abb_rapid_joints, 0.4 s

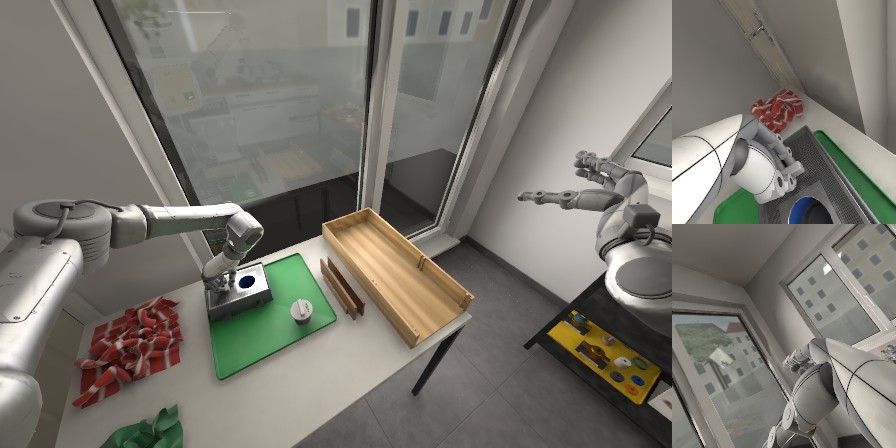R joints -14 131 -23 144 -27 -80 -146, 525 -395 513, 94 29 -17, 34 -87 37, 104, tips 9 -10 133, 25 112 135, 7 113 135, -11 113 131. L joints 72 48 -95 69 -102 94 -26, 607 352 83, 0 0 -100, 44 -90 0, 9, tips 16 -36 134, 27 -60 136, 7 -61 135, -11 -47 60. Torso joints 791. Base. Camera 141 -1 721, 77 0 -64, 0 -100 0
T_ROB_R: MoveAbsJ [-14.3,130.8,-23.2,144.3,-27.1,-80.0,-145.6], vmax, fine, tool0;
T_ROB_R: g_MoveTo 103.7;
T_ROB_R: Set_thumb [8.8,-10.0,133.1];
T_ROB_R: Set_index [24.9,112.3,134.9];
T_ROB_R: Set_middle [6.5,112.7,135.3];
T_ROB_R: Set_ring [-11.4,113.1,131.3];
T_ROB_L: MoveAbsJ [72.5,48.2,-94.9,68.5,-102.4,94.0,-26.2], vmax, fine, tool0;
T_ROB_L: g_MoveTo 8.8;
T_ROB_L: Set_thumb [16.1,-35.6,134.1];
T_ROB_L: Set_index [26.5,-60.2,135.7];
T_ROB_L: Set_middle [6.5,-61.1,135.0];
T_ROB_L: Set_ring [-10.7,-46.8,60.2];
Set_torso [791.2];
Set_base [0.0,0.0,0.0];

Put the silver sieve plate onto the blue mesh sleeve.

T_ROB_L: MoveAbsJ [72.5,48.1,-94.9,68.5,-102.4,94.1,-26.2], vmax, fine, tool0;
T_ROB_L: g_MoveTo 13.6;
T_ROB_L: Set_thumb [15.9,-33.7,134.0];
T_ROB_L: Set_index [26.5,-63.1,135.8];
T_ROB_L: Set_middle [6.6,-63.7,135.3];
T_ROB_L: Set_ring [-10.7,-46.1,60.6];
Set_base [-0.1,-0.1,0.0];
